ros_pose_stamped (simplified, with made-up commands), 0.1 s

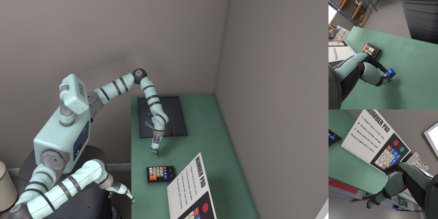R 420 -282 224, 0 0 -100, 100 0 0, 81, tips 13 -10 103, 18 89 104, 3 90 105. L 461 175 48, -2 23 -97, -3 97 23, 5, tips 13 -25 105, 13 -49 106, 6 -37 53. Camera 722 -985 1331, -14 76 -63, 98 21 3
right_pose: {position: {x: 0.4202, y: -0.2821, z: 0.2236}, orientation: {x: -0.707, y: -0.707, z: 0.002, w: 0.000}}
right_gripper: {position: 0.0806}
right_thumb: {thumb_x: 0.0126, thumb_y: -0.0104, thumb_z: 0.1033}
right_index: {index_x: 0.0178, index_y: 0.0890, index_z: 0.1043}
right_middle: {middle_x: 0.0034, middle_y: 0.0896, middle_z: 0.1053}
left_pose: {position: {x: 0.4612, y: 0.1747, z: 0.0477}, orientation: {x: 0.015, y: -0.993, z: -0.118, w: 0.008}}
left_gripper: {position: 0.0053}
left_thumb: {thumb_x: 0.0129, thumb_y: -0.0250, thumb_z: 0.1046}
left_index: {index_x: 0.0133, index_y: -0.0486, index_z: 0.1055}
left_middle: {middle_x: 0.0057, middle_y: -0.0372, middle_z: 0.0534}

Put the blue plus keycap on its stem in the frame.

right_pose: {position: {x: 0.4202, y: -0.2824, z: 0.2236}, orientation: {x: -0.708, y: -0.707, z: 0.001, w: 0.001}}
right_thumb: {thumb_x: 0.0126, thumb_y: -0.0103, thumb_z: 0.1033}
left_pose: {position: {x: 0.4843, y: 0.1195, z: 0.0543}, orientation: {x: 0.059, y: -0.989, z: -0.135, w: 0.008}}
left_gripper: {position: 0.0000}
left_thumb: {thumb_x: 0.0138, thumb_y: -0.0342, thumb_z: 0.1023}
left_index: {index_x: 0.0149, index_y: -0.0401, index_z: 0.1025}
left_middle: {middle_x: 0.0057, middle_y: -0.0372, middle_z: 0.0532}
